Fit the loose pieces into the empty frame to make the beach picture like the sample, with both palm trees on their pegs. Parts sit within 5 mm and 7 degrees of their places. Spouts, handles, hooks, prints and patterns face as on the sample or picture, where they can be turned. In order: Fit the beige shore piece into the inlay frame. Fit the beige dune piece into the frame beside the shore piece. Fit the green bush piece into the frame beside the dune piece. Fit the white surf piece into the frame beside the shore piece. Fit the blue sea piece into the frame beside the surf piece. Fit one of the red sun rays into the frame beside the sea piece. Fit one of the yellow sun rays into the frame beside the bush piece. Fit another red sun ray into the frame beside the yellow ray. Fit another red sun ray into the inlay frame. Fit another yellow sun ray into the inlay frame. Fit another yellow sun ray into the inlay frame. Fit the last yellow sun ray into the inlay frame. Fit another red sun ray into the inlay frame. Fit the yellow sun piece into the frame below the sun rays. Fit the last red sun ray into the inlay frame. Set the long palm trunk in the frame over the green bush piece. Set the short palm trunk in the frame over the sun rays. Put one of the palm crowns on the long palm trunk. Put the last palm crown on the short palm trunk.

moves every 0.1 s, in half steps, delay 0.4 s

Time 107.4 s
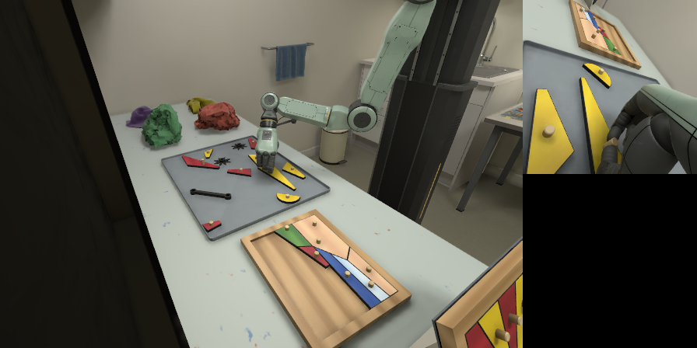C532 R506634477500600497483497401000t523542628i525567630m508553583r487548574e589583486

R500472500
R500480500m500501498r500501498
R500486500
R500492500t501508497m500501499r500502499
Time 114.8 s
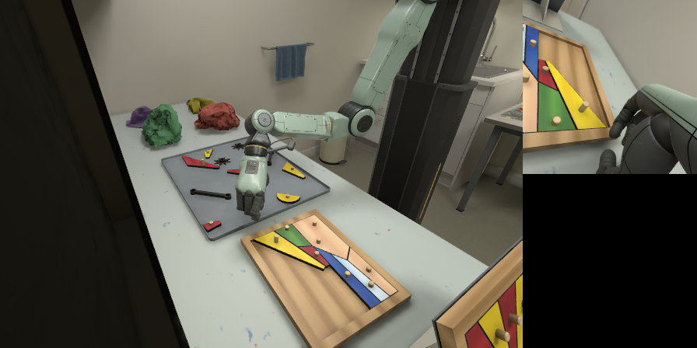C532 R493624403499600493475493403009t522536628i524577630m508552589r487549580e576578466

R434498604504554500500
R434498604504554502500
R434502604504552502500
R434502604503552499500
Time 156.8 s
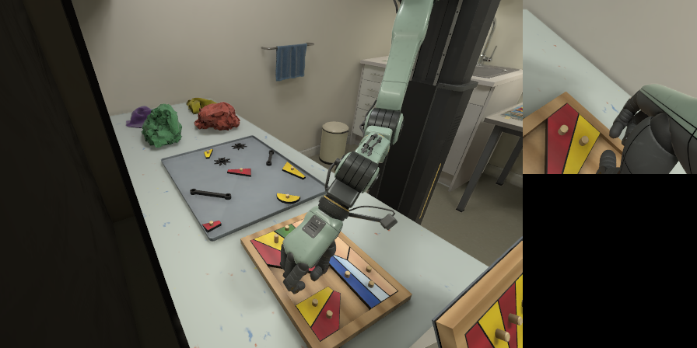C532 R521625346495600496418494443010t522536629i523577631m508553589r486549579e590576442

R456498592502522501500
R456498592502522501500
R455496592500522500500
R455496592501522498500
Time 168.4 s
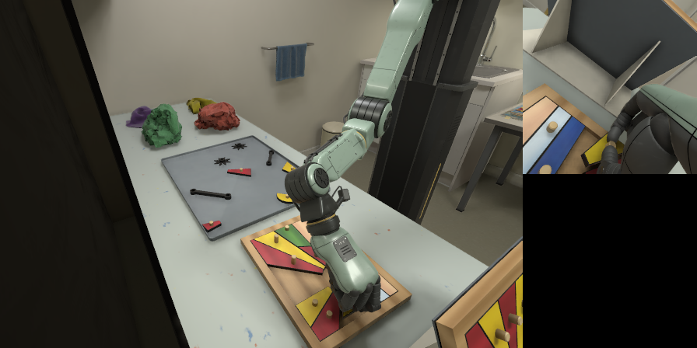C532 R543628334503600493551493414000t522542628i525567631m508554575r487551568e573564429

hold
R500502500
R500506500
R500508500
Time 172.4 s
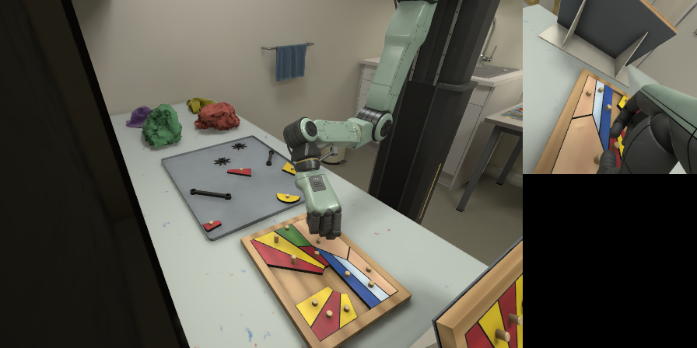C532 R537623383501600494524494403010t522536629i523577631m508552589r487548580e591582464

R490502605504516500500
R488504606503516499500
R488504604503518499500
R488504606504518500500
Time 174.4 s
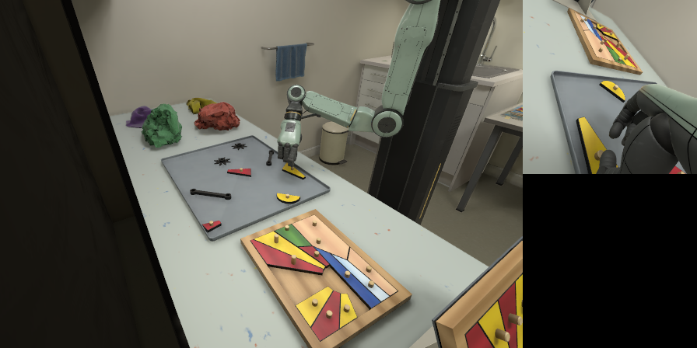C532 R527628480499600496470496405010t522536629i523577631m508552589r487548580e610585480

R499522502
R498526499
R498526499
R500522500
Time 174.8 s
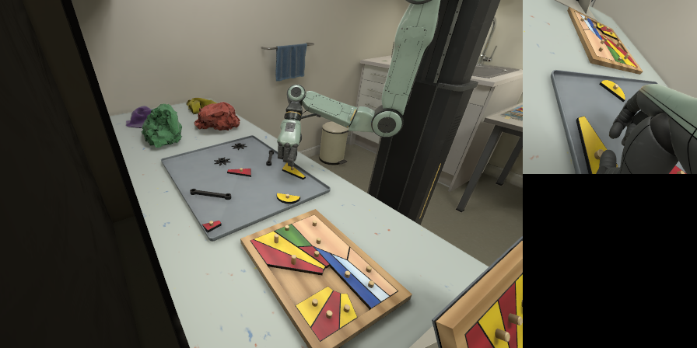C532 R527628480499600497471496404010t522536629i523577631m508552589r487548580e610585480

R500516500
R500510500
R500506500
hold
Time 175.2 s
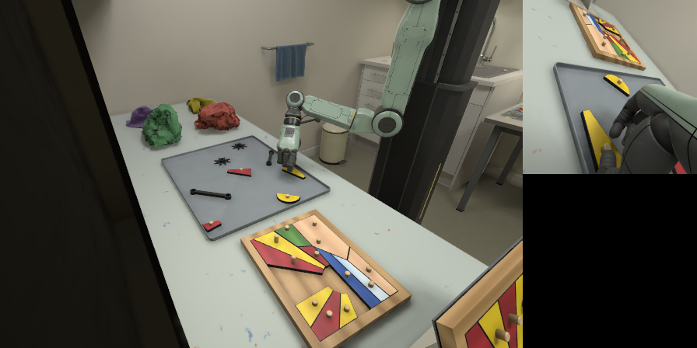C532 R527634480500600497471497404010t522536629i523577631m508552589r487548580e610585480

hold
Rt500503500i500496500
Rt500504500i500495500
hold
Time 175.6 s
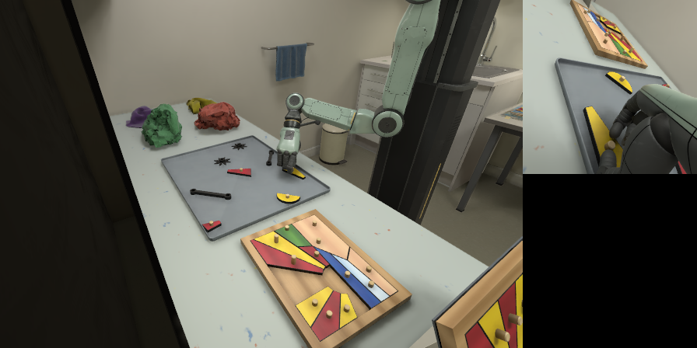C532 R527636480499600497471497405010t522536629i523577631m508552589r487548580e610585480

Rt500503500i500495500
Ri500495500
Rt500498500i500495500
Rt500496500i500495500
Rt500502499i500499499
Rt501507497i501497497m500500497r500500497
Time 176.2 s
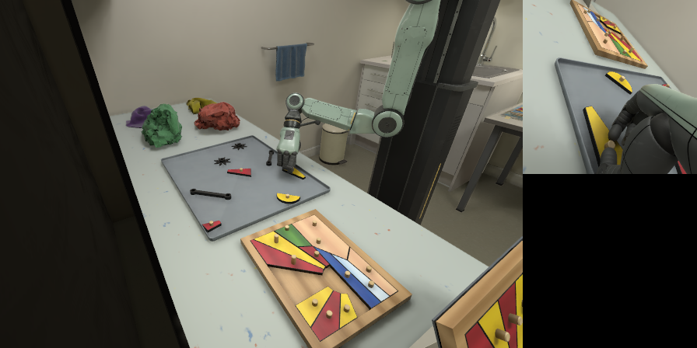C532 R527636480499600497471497405004t522539629i524571631m508552589r487548580e610585480

Rt501511496i501495496m500500496r500500496
R500498500
R500494500t501508497i501493497m500500496r500500496
R500488500m500500496
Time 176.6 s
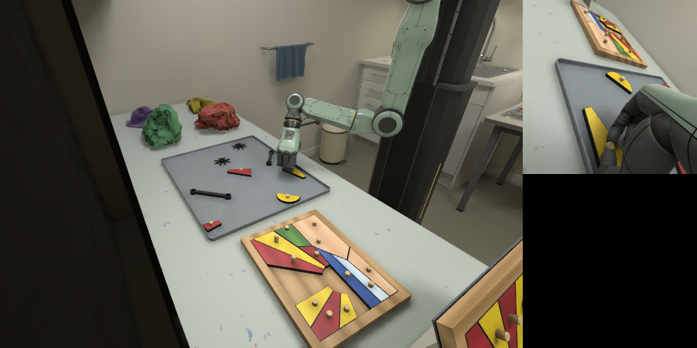C532 R527636480499600497471497405003t522538629i525566631m508552589r487548580e610585480

R500480500t501508497i501492497m500500496r500500497
R500474500m500500496r500501497
R500468500
R500468500m500500496r500501497
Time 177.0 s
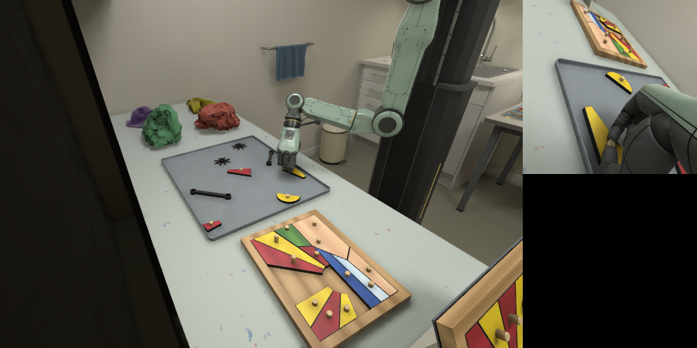C532 R527635480499600497471497404000t522542628i525567630m508553585r487548575e610585480

R500472500
R500478500m500501497r500501497
R500486500
R500492500
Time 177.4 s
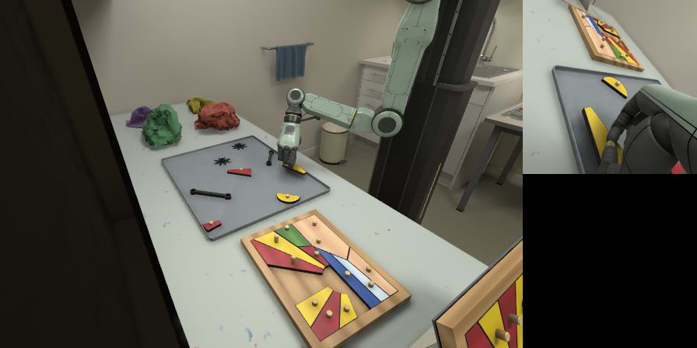C532 R527630480499600497471497404000t522541628i525567631m508553579r487549571e610585480

Rr500502499
hold
hold
R499498482500496500500
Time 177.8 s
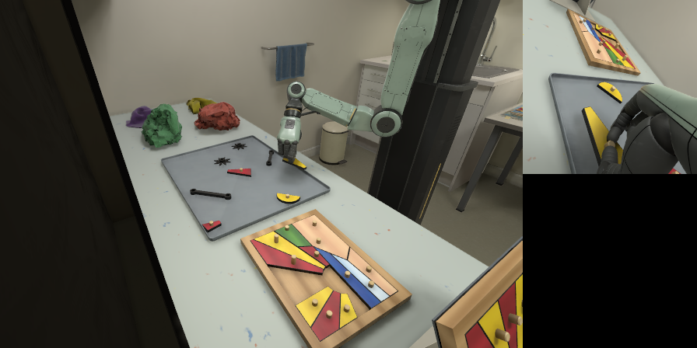C532 R527625480499600497470497405000t522541628i525567631m508554576r487550568e609585480

R497496462500492500500
R497496440499488502500
R496494422497486501500
R494494413497484501500
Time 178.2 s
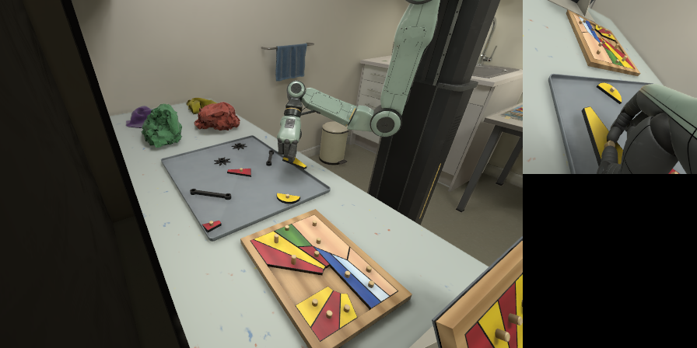C532 R527624480499600497471497404000t522541628i525567631m508554576r487552567e609585480

R492494405497482501500
R491494403497482501500
R491494403497482501500
R491496403496480500500
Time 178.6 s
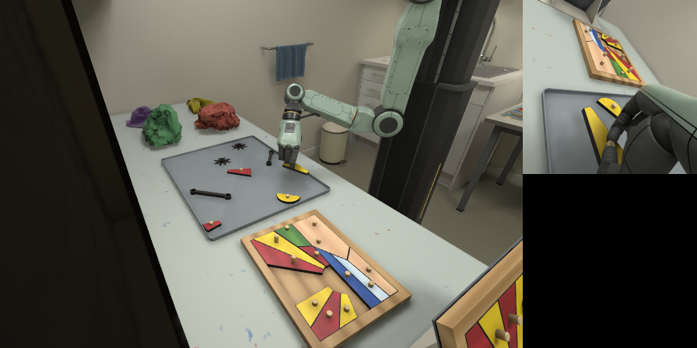C532 R526623465499600496480496402000t522541628i525567631m508554576r487552567e609585480

R492496401496480500500
R492496401497482501500
R491496403497482501500
R491496403496482500500
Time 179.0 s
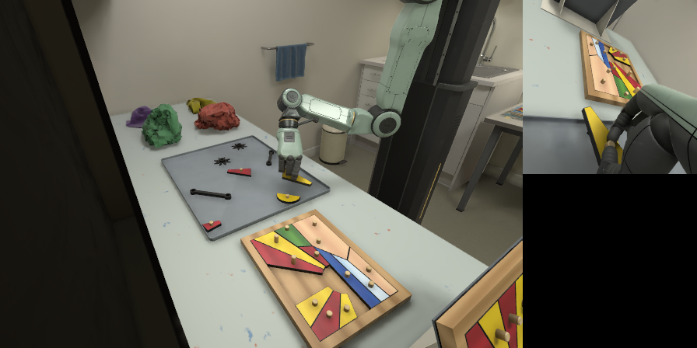C532 R524622443499600496495496400000t522541628i525567631m508554576r487552567e605585479

R491498403496482500500
R491500403496480500500
R492500401496480500500
R492500401497482501500
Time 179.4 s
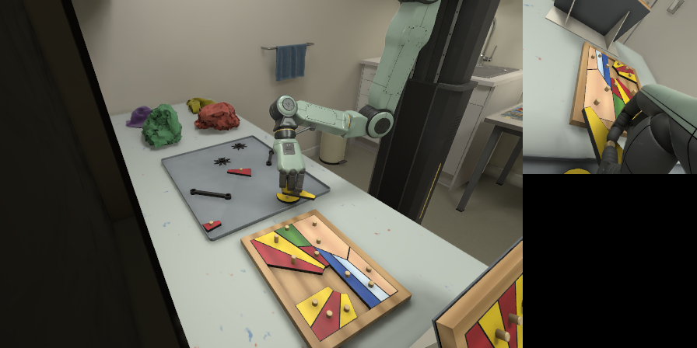C532 R522622421500600495510495401000t522541628i525567631m508554576r487552567e597584476

R491500403498482499500
R491500403498482499500
R492502401497482501500
R490502400497482501500
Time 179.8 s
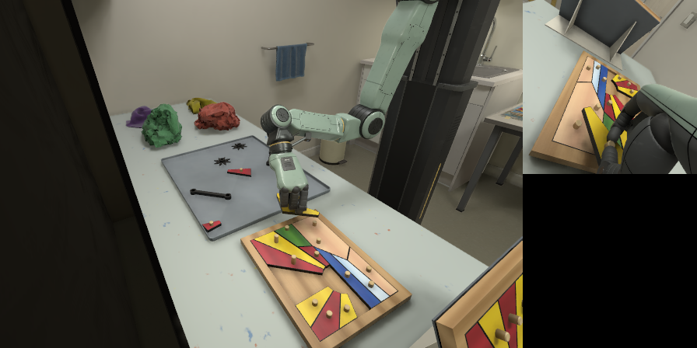C532 R521622400501600494525494403000t522541628i525567631m508554576r487552567e586581468

R491502403497482501500
R492504412497482501500
R492504421497484501500
R494504437497488501500
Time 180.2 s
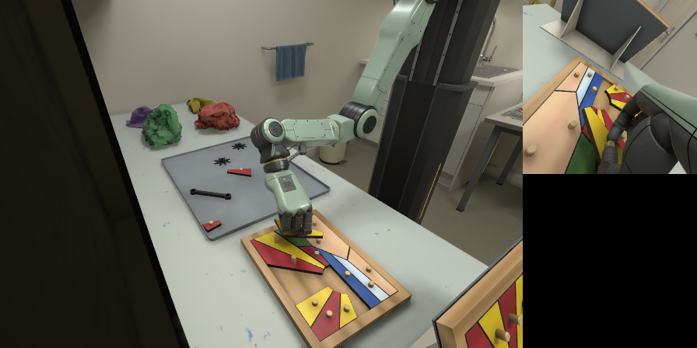C532 R519622378502600494538494408000t522541628i525567631m508554576r487552567e574575456

R495508455497492501500
R496514474500496500500
R497518486500498500500
R499520493
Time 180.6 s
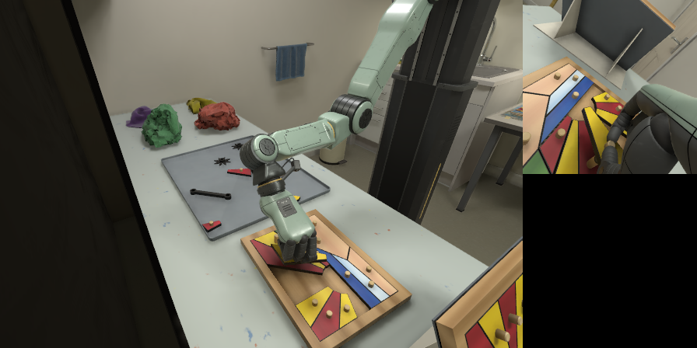C532 R518623359503600494550493414000t522541628i525567631m508554576r487552567e564565441

R499518497
R498512499
R499508502
hold
